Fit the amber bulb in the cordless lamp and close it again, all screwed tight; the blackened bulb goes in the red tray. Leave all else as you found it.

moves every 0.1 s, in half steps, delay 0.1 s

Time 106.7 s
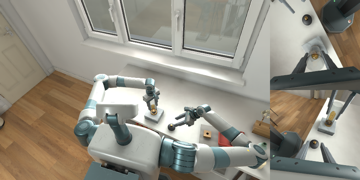C546 R529789426438576521532500595050e612740337 L490784462500600500414500448058e406702466

L498500501500642500500
L498500501500642500500
L498500501500642500500
L498500501500642500500e504488501
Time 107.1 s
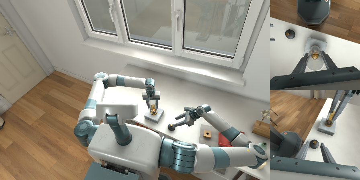C546 R529789426438576521532500595050e612740337 L490784461500600500403500523058e407699466

L500500500500642500500
L500500500500642500500
L500500500500636500500
L500500500500600500500
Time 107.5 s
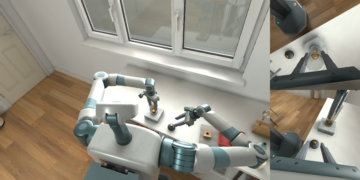C546 R529788426438576521532500595050e612739337 L490784462500600500455500589058e407697466

L500500500500558500500
hold
hold
hold
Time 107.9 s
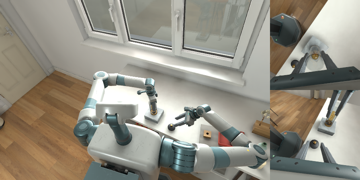C546 R529789426438576521532500595050e612739337 L490784462500600500478500598058e407697466

hold
L498498499
hold
hold
hold
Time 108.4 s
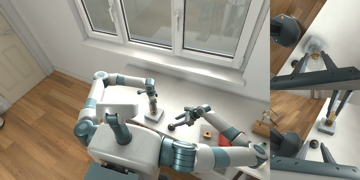C546 R529789426438576521532500595050e612739337 L490784462500600500479500598058e407697466

R496506499 L500498500500498500510
R492518500 L500500500500490500509
R478540504 L500500500500452500500
R465556510 L499500498500410500500
R454564515 L499498498500376500500
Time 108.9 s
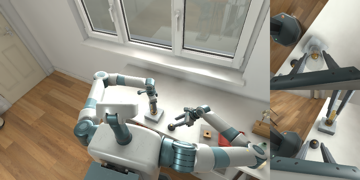C546 R527792426438576521532500595050e610743338 L490784462500600500466500594067e407698466

R452560516 L498498499500360500500e498514499
R462546511 L498498499500356500500
R473530506 L498498499502354499500
L498498499500352500500
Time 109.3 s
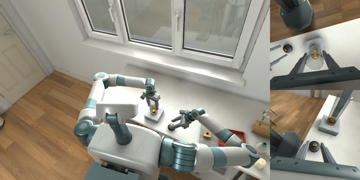C546 R521801429438576521532500595050e606749341 L490784462500600500411500546067e407700466

R492506500 L497498497500352500500e499516498
L498498499500350500500
R498498499500500500460 L498498499500352500500
R498498499500500500460 L498500499500352500500
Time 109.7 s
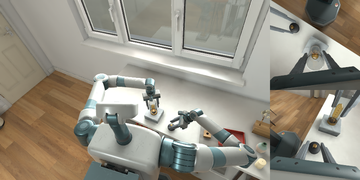C546 R520803429438576521532500595050e605749342 L490784462500600500405500467067e406703466

R498498499500500500471 L498500499500352500500
L498500499500350500500e503516497
L498498499500350500500
L498498499500350500500
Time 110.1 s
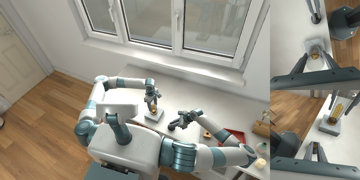C546 R520803429438576521532500595016e605749342 L490784462500600500459500409067e406706465

L498498499500352500500
L498498499500352500500
L498498499500352500500
L498500499500352500500e503524495
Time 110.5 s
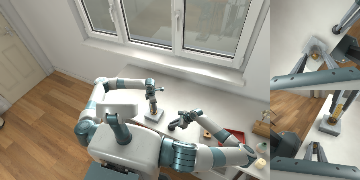C546 R520803429438576521532500595016e605749342 L490784462500600500528500404067e406709465

L498500499500358500500
L498498499500396500500
L499498498500440500485
L499498498500476500500
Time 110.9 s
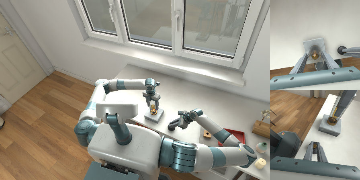C546 R520803429438576521532500595016e605749342 L490784462500600500586500449067e405712464

hold
L499498498500500500500
L498498499500508500493
L498498499500546500504
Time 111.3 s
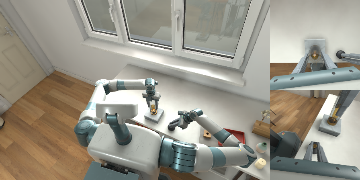C546 R520803429438576521532500595016e605749342 L490784462500600500591500459057e405713464

L498498499500590500500
L498498499500624500500e504476505
L498498499500640500500
L498498499500646500500
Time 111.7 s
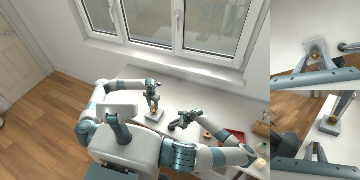C546 R520803429438576521532500595016e605749342 L490784462500600500562500422057e405710464

L498498499500648500500
L498498499500648500500
L498498499500648500500e505476505
L498498499500650500500
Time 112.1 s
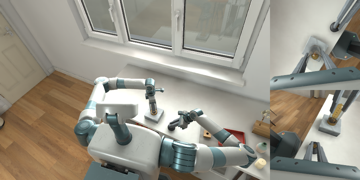C546 R520803429438576521532500595016e605749342 L490784462500600500487500401057e406707465

L498498499500650500500
L498498499500650500500
L498498499500650500500e505480503
L498498501500648500500
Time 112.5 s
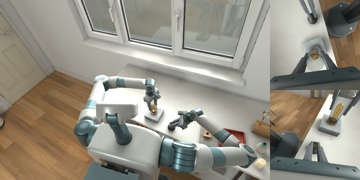C546 R520803429438576521532500595016e605749342 L490784462500600500419500442057e406704466

L498498501500648500500
L500498500500648500500
L500498500500646500500e507482502
L500498500500628500500
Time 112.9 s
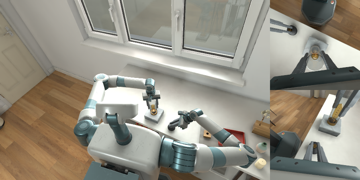C546 R520803429438576521532500595016e605749342 L490784462500600500400500509057e407701466

L500498500500606500500
L500498500500590500500
L500498500500584500500
L500498500500580500500
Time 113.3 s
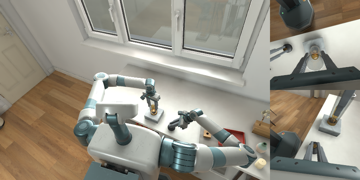C546 R520803429438576521532500595016e605749342 L490785462500600500428500570058e407699466

L498498499500576500500e504492501
L497498497500558500500
L497498497500536500500
hold
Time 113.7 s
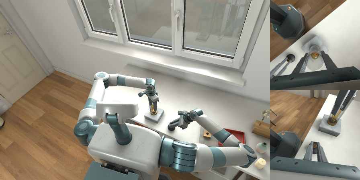C546 R520803429438576521532500595016e605749342 L491785462500600500455500589058e408698466

hold
hold
hold
L498498499500506500519
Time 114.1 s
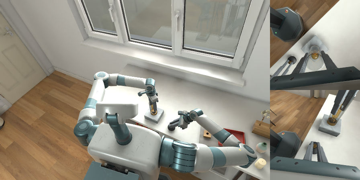C546 R520803429438576521532500595016e605749342 L490785462500600500460500592058e408698466

hold
hold
R498496499 L498496499
R498488499 L498488499
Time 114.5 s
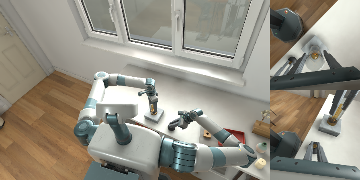C546 R520803429438576521532500595016e605749342 L490784462500600500462500593077e408698466

R498476499 L498472499
R498452501 L498446499
R498430501 L497422497
R495406504 L493398498501498498500e487438504
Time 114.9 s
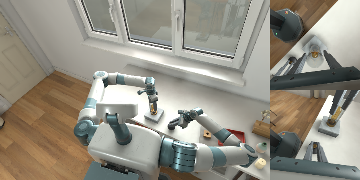C546 R520799429438576521532500595016e606748342 L490780462500600500463500593077e407696467

R490390507 L486388496500494494504
R483376515 L464394491502484487500
R476370519 L438412488502474477508
R472368525e503454568 L408440483500460465500
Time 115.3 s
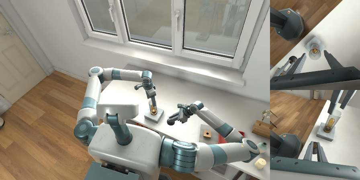C546 R518779431438576521532500595016e608742349 L487762461506600502456501590085e398685466

R468368528 L383462477498448455505
R467374530 L370476474496442449500
R464384533 L365482472491440446505
R454404542 L367484471487442446500
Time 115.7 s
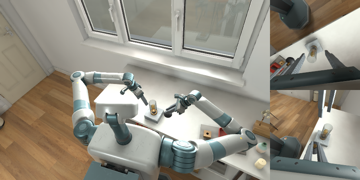C546 R513760436438576521532500595016e608735361 L468757458531595506434517573095e362688458

R445422555 L369484471485444446500
R431444572 L373486471481448447504
R417462588 L378484474479452450500
R408480595 L396486479481460455500
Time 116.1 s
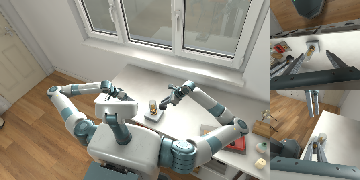C546 R503749446438576520532500595016e600732377 L447755454555583510425544549099e327694432

R411496590 L421488485486470466500
R426510575 L449492489490480478500
R447520556 L475494493
R467524538
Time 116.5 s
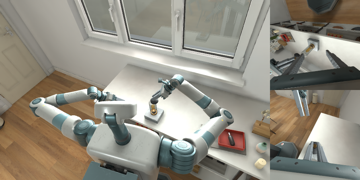C546 R490750460438576520532501595016e588732391 L437753452565575513427558535099e314692414

R481522522
R490516509
hold
hold
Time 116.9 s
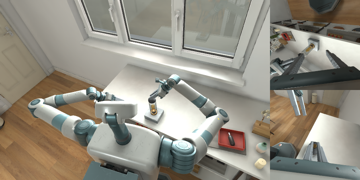C546 R488753463438576521532500595016e585734393 L436753452566574513427559535099e313692413

hold
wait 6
R503498497 L505498496
hold
R505498496 L505498495
